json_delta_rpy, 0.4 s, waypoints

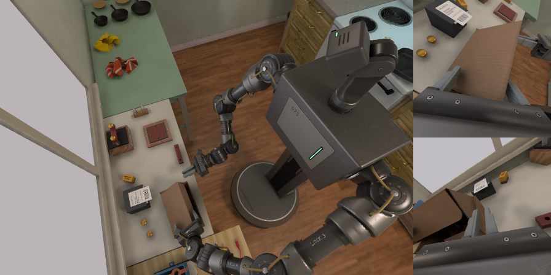R 541 -193 116, 97 -1 -26, -8 -96 -28, 13. L 626 22 144, 5 -73 -68, -97 -19 14, 94. Base. Camera 533 172 1220, -15 -42 -90, -90 42 -4

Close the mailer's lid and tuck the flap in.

{"right": {"position": {"x": 29.2, "y": -13.7, "z": -3.5}, "rotation": {"roll": 17.3, "pitch": 3.3, "yaw": -0.9}, "grip": 0.28}, "left": {"position": {"x": -14.1, "y": 0.8, "z": -26.8}, "rotation": {"roll": -0.5, "pitch": -10.9, "yaw": 0.3}, "grip": 0.84}, "base": {"forward": -0.1, "left": 0.0, "turn_left": 0.0}}
